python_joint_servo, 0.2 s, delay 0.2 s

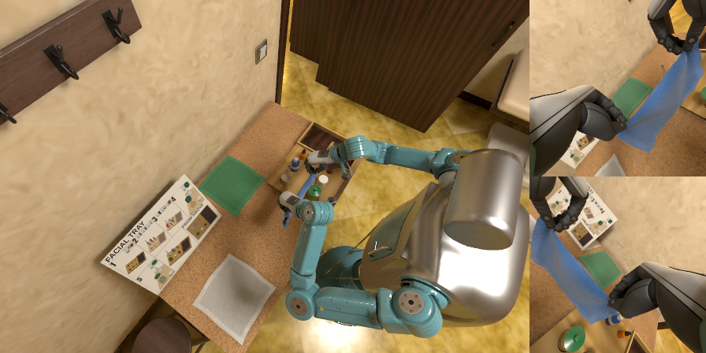R joints 52 14 -39 119 26 -112 40, 464 -75 303, 0 0 -100, 98 21 0, 0, tips 17 43 123, 21 57 125, 5 52 123. L joints 53 24 -40 122 34 -108 42, 465 115 302, 0 0 -100, -98 21 0, 0, tips 16 -45 122, 21 -56 126, 4 -52 123. Torso joints 390. Base. Camera 358 460 1223, 24 -39 -89, -84 -54 1
right.servo_j([0.901, 0.249, -0.680, 2.074, 0.455, -1.952, 0.698])
right.gripper.move(0.000)
right.move_thumb(0.017, 0.043, 0.123)
right.move_index(0.021, 0.057, 0.125)
right.move_middle(0.005, 0.052, 0.123)
left.servo_j([0.926, 0.417, -0.690, 2.122, 0.588, -1.886, 0.741])
left.gripper.move(0.000)
left.move_thumb(0.016, -0.045, 0.122)
left.move_index(0.021, -0.056, 0.126)
left.move_middle(0.004, -0.052, 0.123)
torso.move(0.390)
base.move(0.000, 0.000, 0.000)

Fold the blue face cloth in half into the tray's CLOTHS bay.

right.servo_j([0.900, 0.250, -0.678, 2.075, 0.457, -1.951, 0.697])
right.move_thumb(0.020, 0.075, 0.104)
right.move_index(0.019, 0.031, 0.112)
right.move_middle(0.005, 0.043, 0.119)
left.servo_j([0.928, 0.415, -0.692, 2.121, 0.587, -1.888, 0.742])
left.move_thumb(0.020, -0.076, 0.104)
left.move_index(0.019, -0.030, 0.112)
left.move_middle(0.005, -0.044, 0.119)
base.move(-0.003, -0.115, 0.018)
